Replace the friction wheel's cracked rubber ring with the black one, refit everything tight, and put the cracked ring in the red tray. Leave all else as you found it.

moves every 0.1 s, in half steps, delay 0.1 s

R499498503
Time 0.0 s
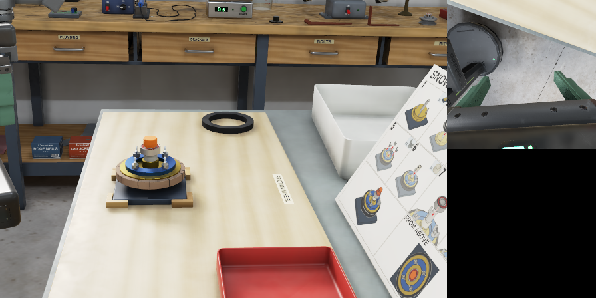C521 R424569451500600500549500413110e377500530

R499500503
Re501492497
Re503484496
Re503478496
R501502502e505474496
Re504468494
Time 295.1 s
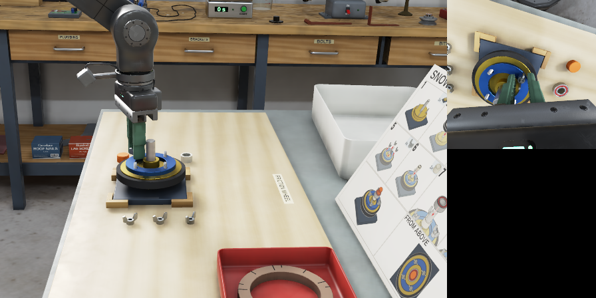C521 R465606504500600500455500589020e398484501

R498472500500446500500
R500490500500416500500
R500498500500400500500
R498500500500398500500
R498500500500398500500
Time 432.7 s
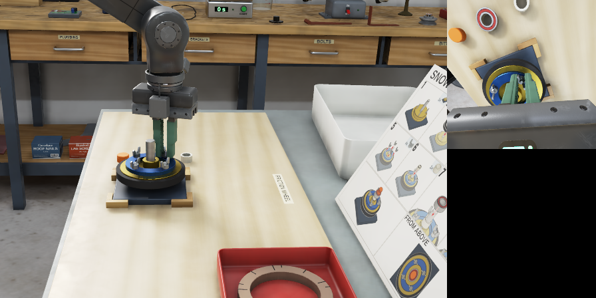C521 R478607505500600500596500471011e407488503

R496498497500606500500
R496498497500606500500
R496498499500606500500
R496498499500606500500
R496498499500606500500
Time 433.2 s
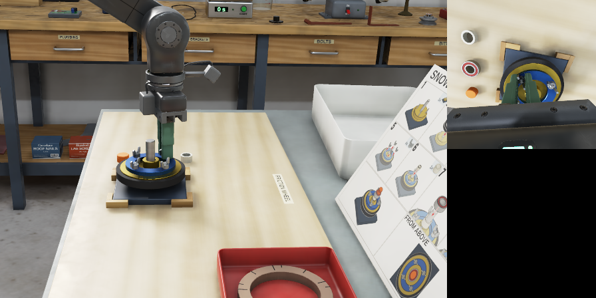C521 R478607505500600500538500407011e407488503

R496498499500606500500
R496498499500606500500
R496498499500606500500
R496498499500606500500
R496498501500604500500
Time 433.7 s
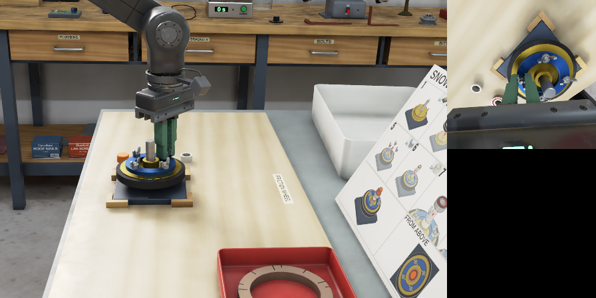C521 R478607505500600500434500425011e407488503

R496500501500604500500
R496500501500604500500
R496498501500592500500
R498498502500576500500
R498498502500570500500
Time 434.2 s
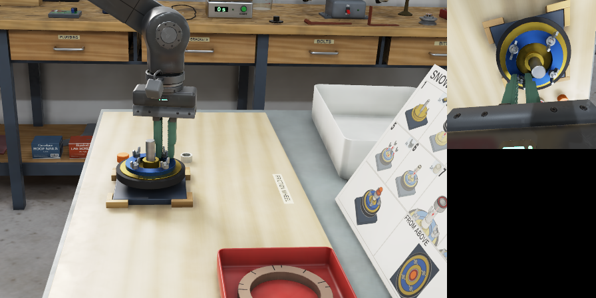C521 R478607505500600500400500502011e407488502

R498498502500570500500
R498498502500570500500
R498498502500566500500
R498498502500542498500
hold
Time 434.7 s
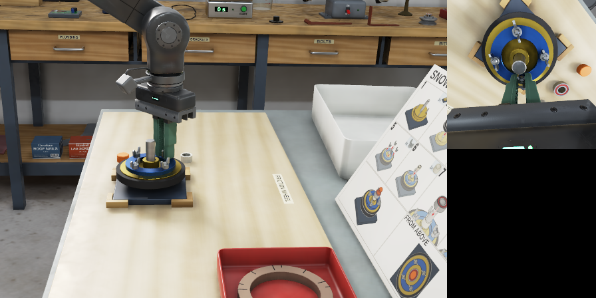C521 R478607505499600500426500567011e407488502

hold
R498498502500502500510
R498498502500502500509
hold
hold
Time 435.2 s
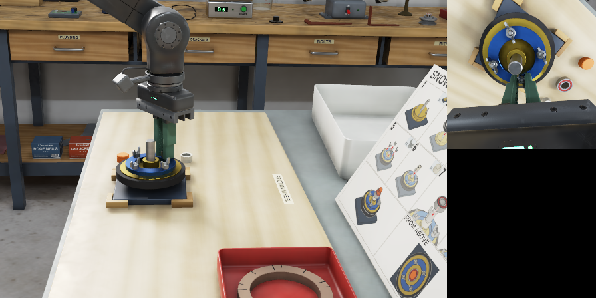C521 R478607505500600500430500572021e407488503

hold
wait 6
R498490498
R498480498
R498474500
R500472502
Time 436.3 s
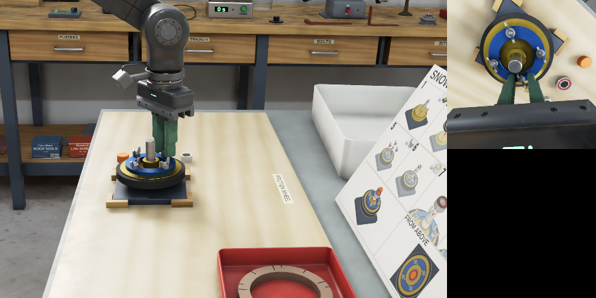C521 R478606505500600500430500572020e406488502

R500456502500496500500
R499442504500486500521
R503450517500454500500
R508470530500422500500
R511488537500408500500
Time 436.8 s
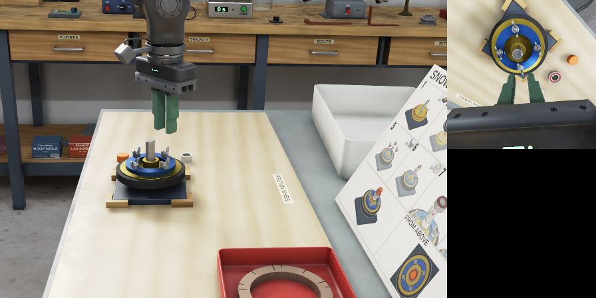C521 R478593507500600500420500559020e400485501

R510496539500404500500
R508498539500402500500
R509498537500402500500
R509498537500402500500
R509500537502402500500
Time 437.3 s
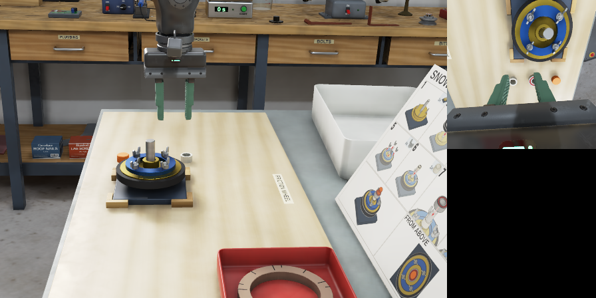C521 R481592517500600499404500473041e402486506

R508502539502402500500
R511502537500402500500
R508510539500404500500
R509524537500406500500
R508552530500418500500
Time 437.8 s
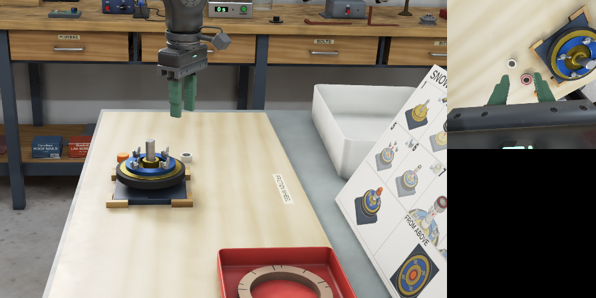C521 R484593528500600500463500407041e405489511

R505576524500438500500
R502580511500466500500
R498564502
R496534499
hold
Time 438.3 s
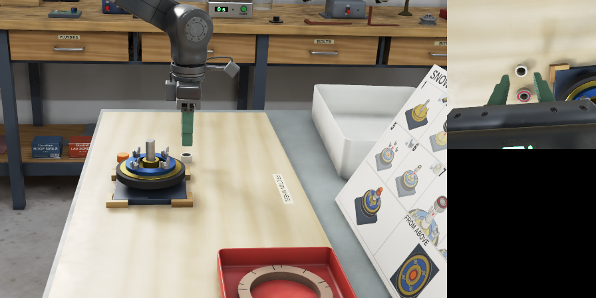C521 R486610533499600499510499400041e414496517

R498500498
hold
hold
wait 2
R498496498
hold
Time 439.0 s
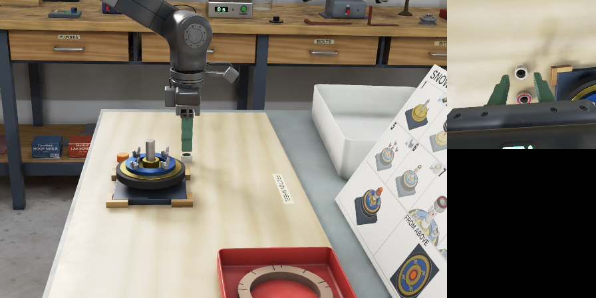C521 R486613533500600499510499400041e415497517

hold
hold
R498514500
R498528500
R498534500
R498530500
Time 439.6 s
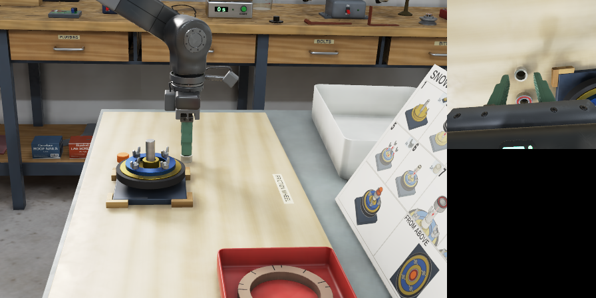C521 R486615533500600499510499400041e416498518

R498520500
hold
R498500498
R498500498502498498460
hold
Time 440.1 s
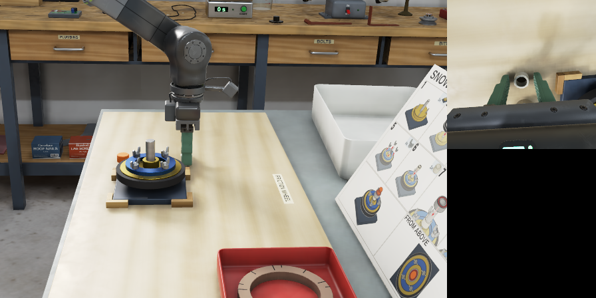C521 R486620533500600499510499400041e418500519

R498498498500500500500
hold
R498498500
hold
hold
hold
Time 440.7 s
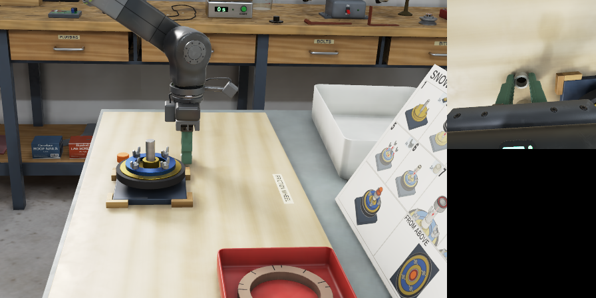C521 R486620533500600500510500401024e418500519

R498480498
R498460498
R498442500
R496434497
R495420493
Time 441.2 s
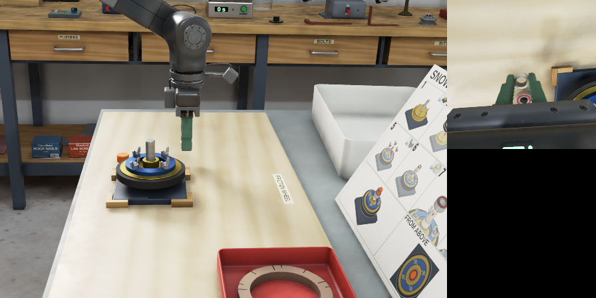C521 R486611533500600500510500401024e415497517

R492412482
R482422458
R473440431
R466466415
R462488408
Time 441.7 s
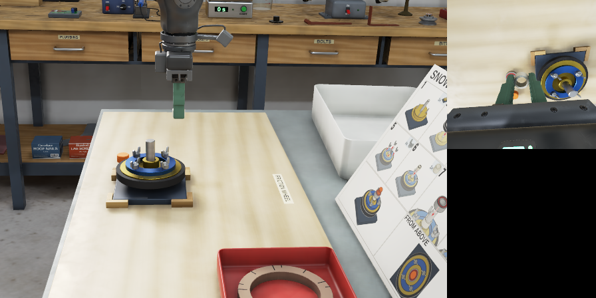C521 R482592522500600500510500401024e403488509

R460498406
R461500410
R468506426
R476512446
R487510473
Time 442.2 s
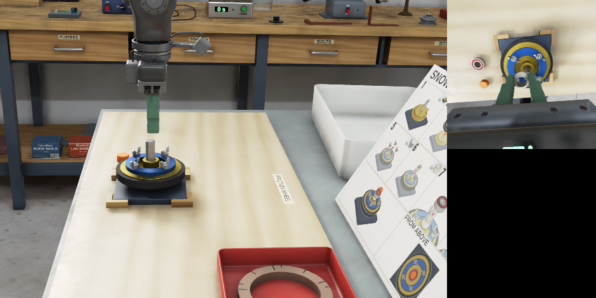C521 R472593499500600500510500401024e396482498

R495502493
hold
hold
hold
R500504500
R500510500
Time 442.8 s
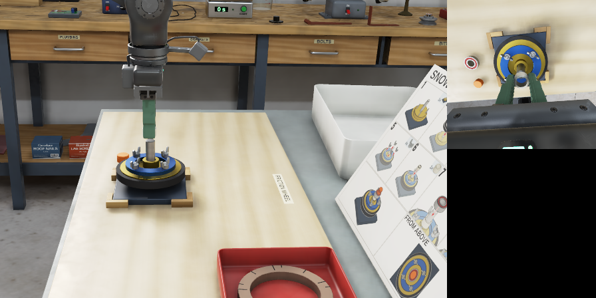C521 R472594497500600500510500401024e395482497

R500512500
R500512500
R498510500
R498512500
R498520500
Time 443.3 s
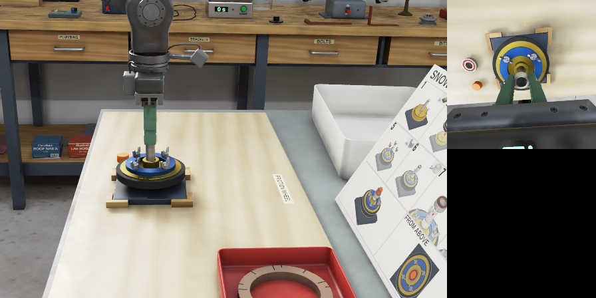C521 R472597498500600500510500401024e397483498

R498528500
R498532500
R498530500
R498518500
R498508500
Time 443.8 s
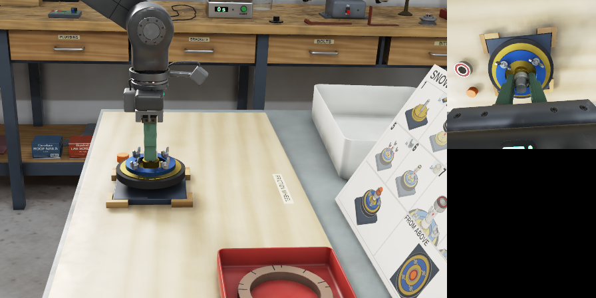C521 R472605498500600500510500401024e402485499

hold
R498500500
hold
hold
R498500500500500500517
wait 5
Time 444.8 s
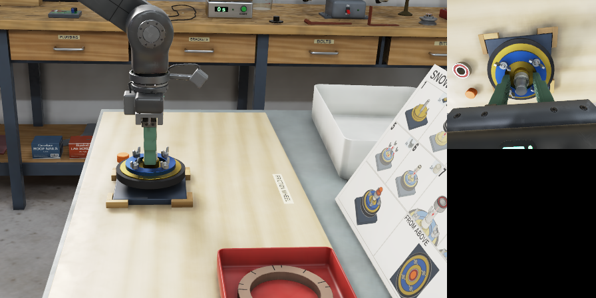C521 R472605498500600500510500401041e402486499

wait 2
R498488500
R498478500
R498474500
R498474500
R498460502
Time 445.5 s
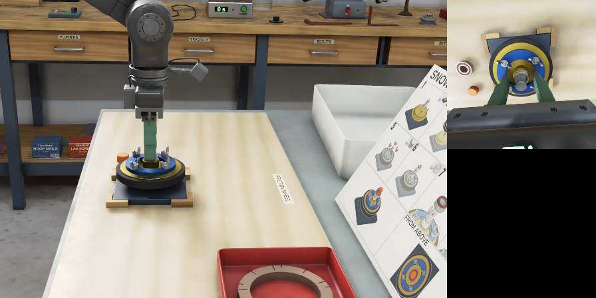C521 R472602498500600500510500401041e400484498

R498448512500500500512
R495456544
R492474576
R493490594
R492500596
